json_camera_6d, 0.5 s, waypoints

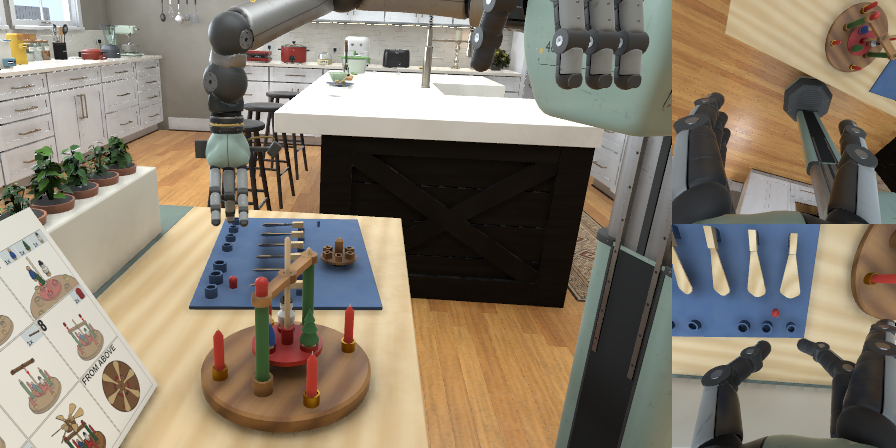R -197 -24 1005, -2 96 28, 18 28 -94, 30, tips 0 -25 145, 23 98 133, 0 23 146, -23 103 129. L 153 -129 419, -3 94 34, -27 -33 90, 126, tips 0 76 145, 23 -74 147, 0 -74 147, -23 -74 147. Base. Camera 493, 3 -94 -34
{"right": {"position": [-0.197, -0.024, 1.005], "rotation": [0.983, -0.034, 0.180, 0.182, 0.278, -0.943], "gripper": 0.030, "thumb": [0.000, -0.025, 0.145], "index": [0.023, 0.098, 0.133], "middle": [0.000, 0.023, 0.146], "ring": [-0.023, 0.103, 0.129]}, "left": {"position": [0.153, -0.129, 0.419], "rotation": [-0.963, 0.061, -0.264, -0.269, -0.334, 0.904], "gripper": 0.126, "thumb": [0.000, 0.076, 0.145], "index": [0.023, -0.074, 0.147], "middle": [0.000, -0.074, 0.147], "ring": [-0.023, -0.074, 0.147]}, "base": [0.000, 0.000, 0.000]}

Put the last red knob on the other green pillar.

{"right": {"position": [-0.202, 0.078, 1.053], "rotation": [0.991, -0.017, 0.131, 0.130, 0.279, -0.951], "gripper": 0.029, "thumb": [0.000, -0.024, 0.145], "index": [0.023, 0.102, 0.129], "middle": [0.000, 0.023, 0.146], "ring": [-0.023, 0.103, 0.129]}, "left": {"position": [0.153, -0.129, 0.418], "rotation": [-0.963, 0.060, -0.264, -0.269, -0.333, 0.904], "gripper": 0.126, "thumb": [0.000, 0.076, 0.145], "index": [0.023, -0.074, 0.147], "middle": [0.000, -0.074, 0.147], "ring": [-0.023, -0.074, 0.147]}, "base": [0.000, 0.000, 0.000]}
